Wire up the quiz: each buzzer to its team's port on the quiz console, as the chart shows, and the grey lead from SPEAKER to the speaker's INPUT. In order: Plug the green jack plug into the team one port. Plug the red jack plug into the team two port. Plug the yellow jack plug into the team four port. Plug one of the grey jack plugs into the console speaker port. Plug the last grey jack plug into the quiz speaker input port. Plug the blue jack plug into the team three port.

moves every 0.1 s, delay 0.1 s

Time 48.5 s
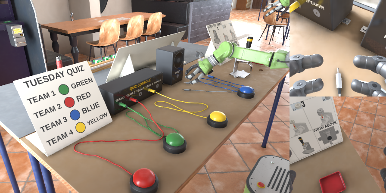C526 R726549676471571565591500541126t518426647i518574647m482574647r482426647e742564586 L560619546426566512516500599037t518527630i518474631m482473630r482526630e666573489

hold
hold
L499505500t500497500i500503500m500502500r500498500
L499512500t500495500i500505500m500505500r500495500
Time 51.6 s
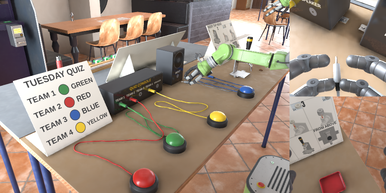C526 R726549675471571565591500541126t518426647i518574647m482574647r482426647e742564586 L556619544428566519525500597019t518518631i518482631m482489631r482511631e665573489

L472488477500518500500
L470493475500519500500
L470497475500520500500
L471504475500520500500
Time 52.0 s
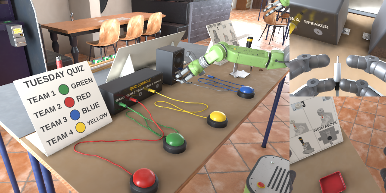C526 R726549675471571565591500541126t518426647i518574647m482574647r482426647e742564586 L544616535435567537549500587020t518518631i518482631m482489631r482511631e657571487

L472508476500519500500
L473512480500518500500
L475514485500516500500
L480512495500510500500
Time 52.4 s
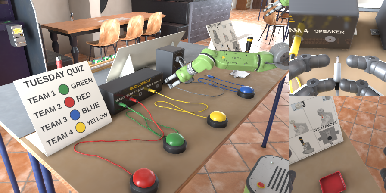C526 R726549675471571565591500541126t518426647i518574647m482574647r482426647e742564586 L534620528446567551568500573020t518518631i518482631m482489631r482511631e646570486

L486508504
L493503506
L499500503500500501500
hold
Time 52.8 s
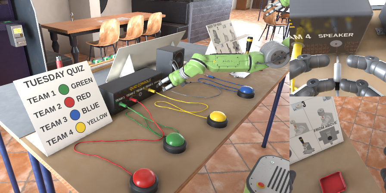C526 R725549675471571565591500541126t518426647i518574647m482574647r482426647e742564586 L528623529449566554572500569020t518518631i518482631m482489631r482511631e636569486

L501499499
hold
L499500500500499500500
L497500503500497500500
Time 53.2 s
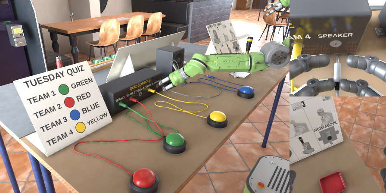C526 R726549675471571565591500541126t518426647i518574647m482574647r482426647e742564586 L528623529448566554572500569020t518518631i518482631m482489631r482511631e636569486

L495499505500495499500
L494499506500494499500
L493499506500495500500
L494500505
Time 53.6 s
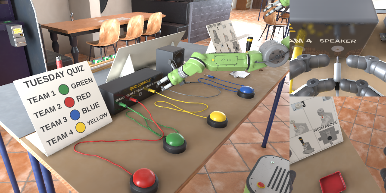C526 R726549675471571565591500541126t518426647i518574647m482574647r482426647e742564586 L526623531445567551567499574020t518518631i518482631m482489631r482511631e635568487

L495499504
L496499504
L496499505
L494499506
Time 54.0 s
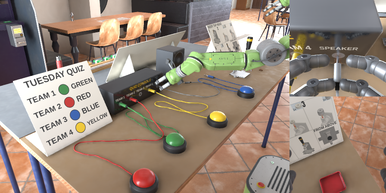C526 R726549675471571565591500541126t518426647i518574647m482574647r482426647e742564586 L523624533445567550567499575020t518518631i518482631m482489631r482511631e633567488

L494499505
hold
hold
hold
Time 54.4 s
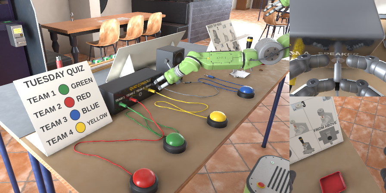C526 R726548675471570565591500541126t518426647i518574647m482574647r482426647e742564586 L522624535445567550567499575020t518518631i518482631m482489631r482511631e631566489

Lm500506497r500494497
Lm500501500r500499500
Lt500501500i500499500m500499500r500501500
Lt500502500i500498500m500498500r500502500
Lm500498500r500502500
Lt500500499i500501500
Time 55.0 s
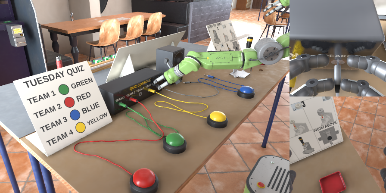C526 R726549675471571565591500541126t518426647i518574647m482574647r482426647e742564586 L521623535445567550567499575022t518519631i518481631m482488631r482512631e630566490

Lt500499500i500502500
hold
Lt500499500m500495500r500504500
L502500498t500499500i500501500
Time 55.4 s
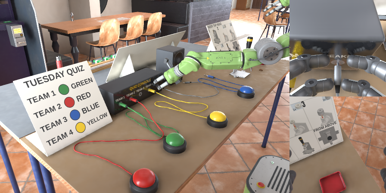C526 R726549675471571565591500541126t518426647i518574647m482574647r482426647e742564586 L521623535445567550567499575020t518518631i518482631m482487631r482513631e630566490

L504501497
L506501495t500499500
L505500495m500500499
L503499497
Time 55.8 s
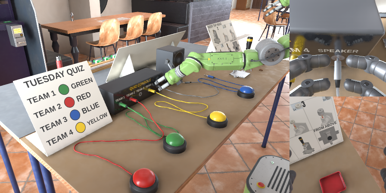C526 R726549675471571565591500541126t518426647i518574647m482574647r482426647e742564586 L523624534445567550567499575018t518517631i518483631m482483631r482517631e632567489

hold
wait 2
Lm500507502r500493502
Lm500509499r500490498
Lm500510497r500490496
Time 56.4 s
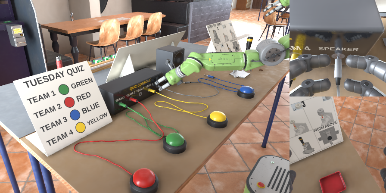C526 R726549675471571565591500541126t518426647i518574647m482574647r482426647e742564586 L523624534445567550567499575018t518517631i518483631m482484631r482516632e633567489

Lm500511495r500489494
Lm500510496r500489495
Lm500511495r500489494
Lr500489493
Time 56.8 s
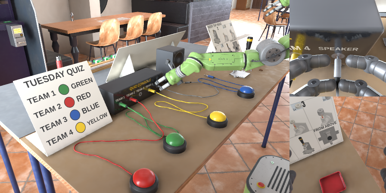C526 R726549675471571565591500541126t518426647i518574647m482574647r482426647e742564586 L523624534445567550567499575018t518517631i518483631m482491630r482509630e633567489

hold
hold
L498499502
L495499504
L493499506
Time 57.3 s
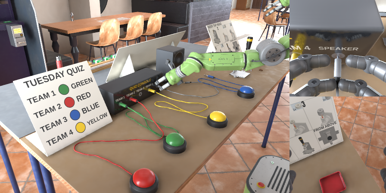C526 R726549675471571565591500541126t518426647i518574647m482574647r482426647e742564586 L523624534445567550567499575018t518517631i518483631m482491631r482509630e632567489

L492498507
L490498508
L489497509
L489496509
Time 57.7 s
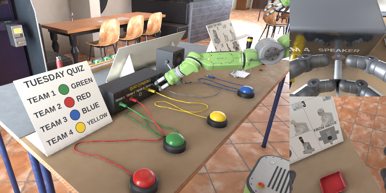C526 R726548675471570565591500541126t518426647i518574647m482574647r482426647e742564586 L522625534445568549567499575018t518517631i518483631m482491629r482510629e630566489

L491496508
L495497504
L502499499
L504499497
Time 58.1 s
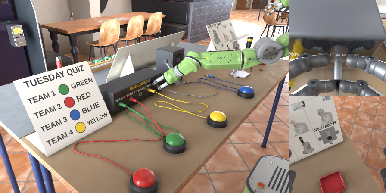C526 R726548675471570565591500541126t518426647i518574647m482574647r482426647e742564586 L521624535445567550567499575018t518517631i518483631m482491629r482510629e629566490

L505500496
L505500496500500500500
hold
hold
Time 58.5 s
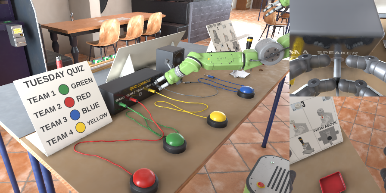C526 R726549676471571565591500540126t518426647i518574647m482574647r482426647e742564586 L523624535445567550567500575018t518517631i518483631m482491631r482508630e632567489

hold
L502500498t500499500i500501500m500494499r500507500
L503499497t500505500i500495500m500484499r500516501
L504491496t500510501i500490500m500476499r500524500
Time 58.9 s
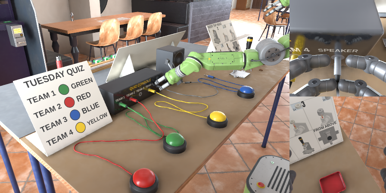C526 R726549675471571565591500541126t518426647i518574647m482574647r482426647e742564586 L523624534445567550567499575018t518517631i518483631m482492631r482508630e632567489

L507483499500499500500m500485500r500515501
L517480510500496501500m500494500r500506500
L529484522500492501500m500501501r500499501
L537489532500489501500t500500499r500498500
